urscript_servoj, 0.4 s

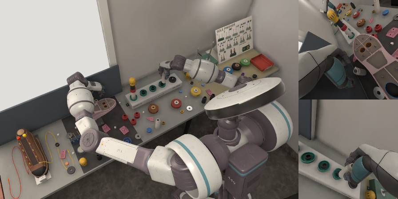R joints 64 40 -50 100 33 -75 46, 781 -193 166, -1 0 -100, 100 0 -1, 23, tips 21 35 153, 33 78 154, 9 78 154. L joints 81 35 -54 54 87 -77 -87, 881 328 151, 20 15 -97, 0 99 15, 62, tips 21 -17 153, 34 -99 155, 9 -99 154. Torso joints 511. Base. Camera -110 476 1403, 50 -30 -81, -51 -86 1
servoj([1.1192, 0.7054, -0.8803, 1.7517, 0.5729, -1.3165, 0.8043]) # right
rq_move(207) # right
set_thumb([0.021, 0.035, 0.153]) # right
set_index([0.033, 0.078, 0.154]) # right
set_middle([0.009, 0.078, 0.154]) # right
servoj([1.4067, 0.6122, -0.9391, 0.9367, 1.5265, -1.3363, -1.5129]) # left
rq_move(122) # left
set_thumb([0.021, -0.017, 0.153]) # left
set_index([0.034, -0.099, 0.155]) # left
set_middle([0.009, -0.099, 0.154]) # left
set_torso([0.511])
set_base([0.000, 0.000, 0.0000])

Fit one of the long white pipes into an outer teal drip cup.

servoj([1.1176, 0.6804, -0.8881, 1.7245, 0.5505, -1.3006, 0.8083]) # right
rq_move(238) # right
set_thumb([0.023, 0.057, 0.146]) # right
set_index([0.032, 0.067, 0.151]) # right
set_middle([0.008, 0.068, 0.150]) # right
servoj([1.3964, 0.5992, -0.9429, 0.9136, 1.5074, -1.3160, -1.5318]) # left
set_base([0.000, 0.000, 0.0001])
